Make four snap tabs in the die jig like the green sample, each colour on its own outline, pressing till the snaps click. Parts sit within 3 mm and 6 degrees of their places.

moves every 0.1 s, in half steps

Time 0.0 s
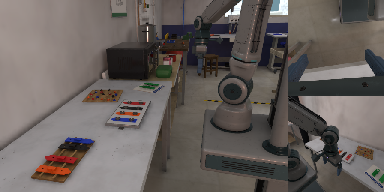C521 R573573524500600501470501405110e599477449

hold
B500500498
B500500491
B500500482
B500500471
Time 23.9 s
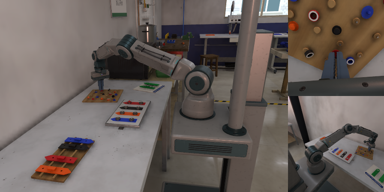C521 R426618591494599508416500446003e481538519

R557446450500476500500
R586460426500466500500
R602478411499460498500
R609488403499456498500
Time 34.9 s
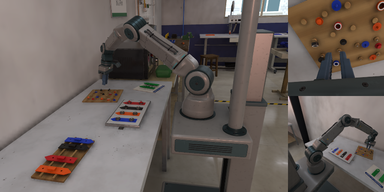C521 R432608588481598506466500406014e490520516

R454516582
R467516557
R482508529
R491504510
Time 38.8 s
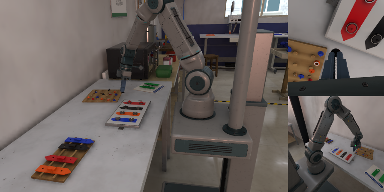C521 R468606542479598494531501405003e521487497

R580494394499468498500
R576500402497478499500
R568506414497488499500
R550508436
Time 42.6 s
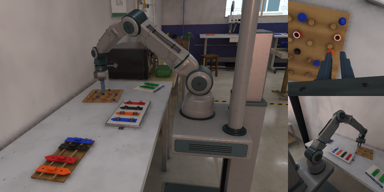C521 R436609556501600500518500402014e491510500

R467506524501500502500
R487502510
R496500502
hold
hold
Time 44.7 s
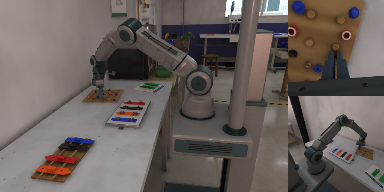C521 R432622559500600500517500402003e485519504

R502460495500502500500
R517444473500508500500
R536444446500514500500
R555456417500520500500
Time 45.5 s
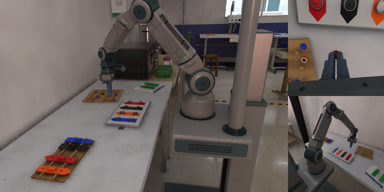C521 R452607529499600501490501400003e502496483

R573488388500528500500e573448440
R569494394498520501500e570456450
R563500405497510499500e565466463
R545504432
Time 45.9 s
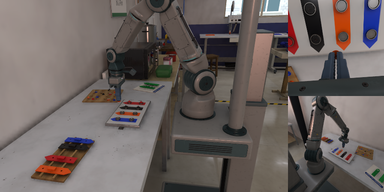C521 R466606508499600500478500402003e517486472

R529504456
R513502479
hold
R500500500
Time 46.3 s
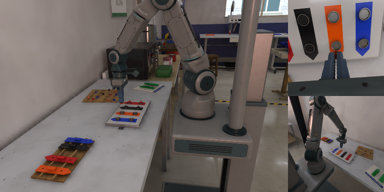C521 R468606504500600500478500402003e521485471

hold
R500504500
R498518501
R497534499502500499500
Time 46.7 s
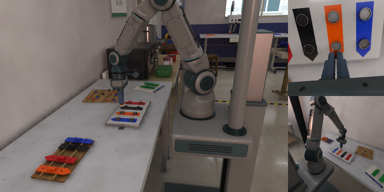C521 R468609504500600500478500402003e520485471

R499548498
R501552497
R500542500
R500526500
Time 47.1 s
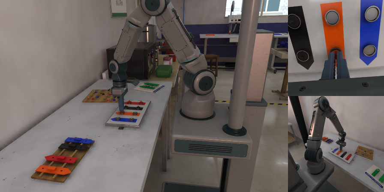C521 R468618504500600501478501402003e512489471

R500512500
hold
hold
hold
R500500500500500500511
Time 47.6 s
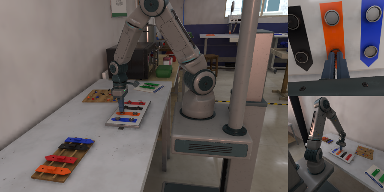C521 R468619504500600500478500402003e511490472

hold
hold
hold
R500488500
R500468500
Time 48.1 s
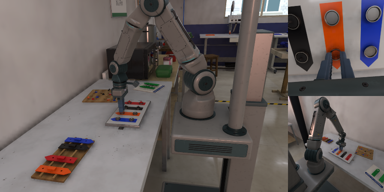C521 R468618504500600500478500402014e511490471

R485454517500508500500
R460454545500522500500
R434468570499534498500
R416482591499544498500
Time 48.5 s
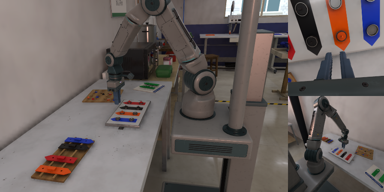C521 R460610511500600500465500406014e511490472

R407492601500550500500e414560522
R404498604501552502500
R404498602501552502500
R404496602501552502500
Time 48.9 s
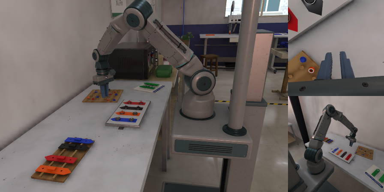C521 R441608532501600500434500425014e493504479

R404498604501550502500
R403500605501550502500
R406502602501542502500
R411508595501528502500
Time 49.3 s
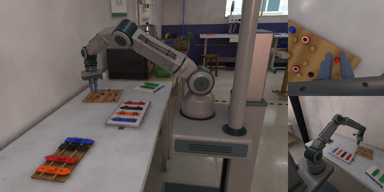C521 R421608554501600500412501452014e479523494

R427512575501514502500
R450512553
R471506529
hold
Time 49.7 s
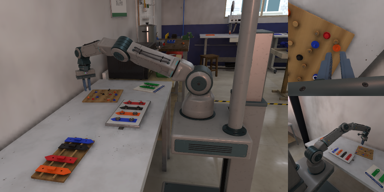C521 R410610566501600500409500458014e476540509

R497500503
hold
hold
R500516500505500502500
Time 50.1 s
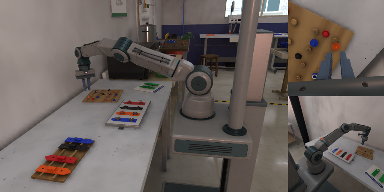C521 R409610566500600500409500458014e476540509

R500534500511500506500
R500548500513500505500e490496459
R501548502513500505500
R502540504
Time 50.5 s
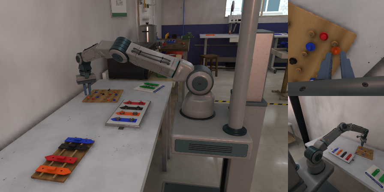C521 R409619566496600508409500458014e474540503

R501524502
hold
hold
R500500500500500500486
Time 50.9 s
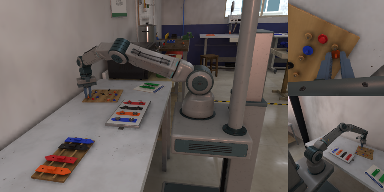C521 R409622566496599509409500458014e473541502

R500500500
hold
hold
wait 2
R500480500
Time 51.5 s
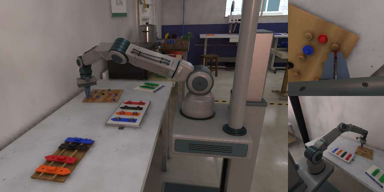C521 R409622567496599509409500458003e473541502

R505458496500498500500
R527442476500488500500
R554446452500478500500
R580462426500468500500
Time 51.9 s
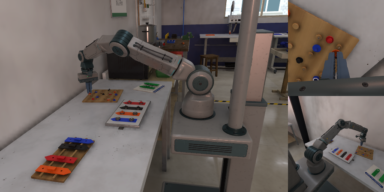C521 R415613562494599509413500451003e477529496

R598480412500462500500
R606488406499458498500e568394429
R608488404499456498500
R608490404499456498500
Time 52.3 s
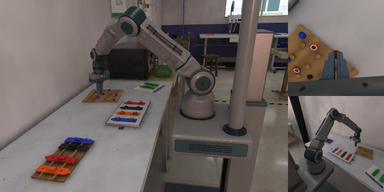C521 R435609543492599507431499428003e491506482

R608490406499456498500
R606490407499458498500
R606490407500458500500
R606490407500456500500
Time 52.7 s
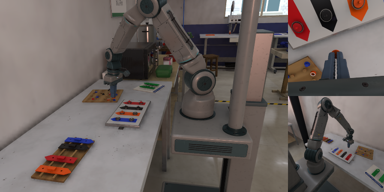C521 R458607523490599505457500410003e512489476

R606492407499458498500
R600498411499470498500
R590504420499484498500
R567506442
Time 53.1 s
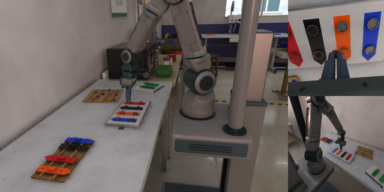C521 R479606505489599502478500403003e534480475

R543506463
R519504483
R507500495500500500500
R500500500
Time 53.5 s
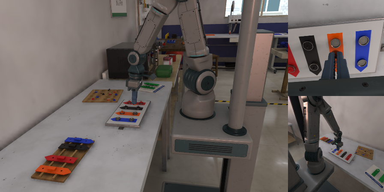C521 R485607500489599502478500402003e539478476

hold
R498502501
R500516500
R500534500
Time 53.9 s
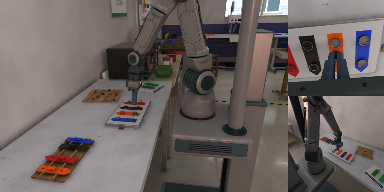C521 R484607500489599502478500402003e537479475

R498548501502500499500
R500550500e441520494
R502540499e454516499
R502524499e472510505
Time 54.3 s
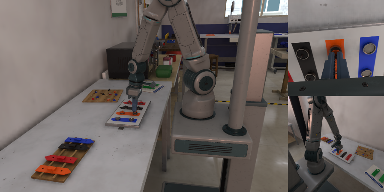C521 R485618500490599503478501402003e526482474

R500510500e487504505
Re496502502
R500500500
hold
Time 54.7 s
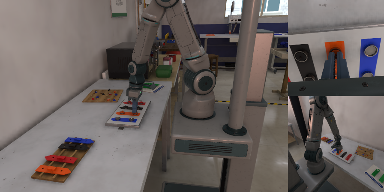C521 R485619500490599503478501402003e525483475

R501500502500500500511
hold
R500500500
hold
R500496500
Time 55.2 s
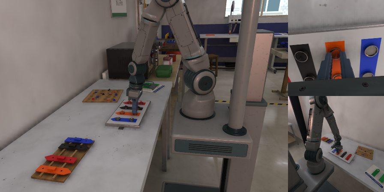C521 R485619500490599503478500402014e525483475

R500480500
R498462505500498500500
R485454532499486498500
R472458568500472496500
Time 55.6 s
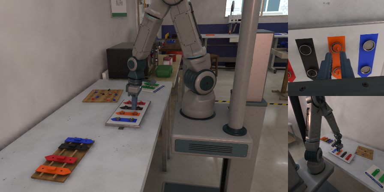C521 R484613502490599502482501402014e530481475

R457474600500460496500
R451490617502452495500
R446498626502448495500
R447498628501448493500
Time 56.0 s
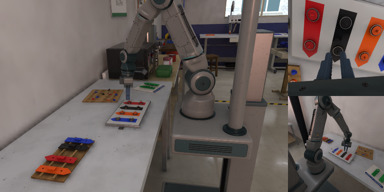C521 R474609525493600500515501401014e520485484

R448496627502448495500e433544562
R448498625502448495500e438550564
R446498626502448495500e445554570
R448500625502450495500e449558577
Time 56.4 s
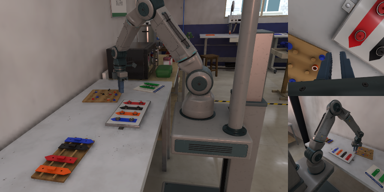C521 R462609552498600500550500414014e506495498

R451506617501464497500e455560575
R455510605502482499500
R465512579
R477508550
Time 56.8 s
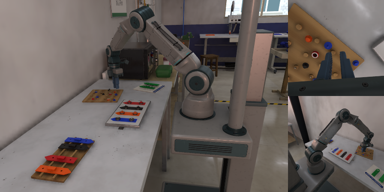C521 R453611574501600500564499423014e498508512

R489504522501500502500
R496500506
hold
hold
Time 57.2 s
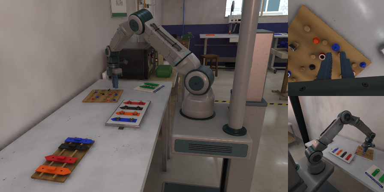C521 R452611576500600500564500423014e497510514

R500500500
R500502500
R500516500
R500532500
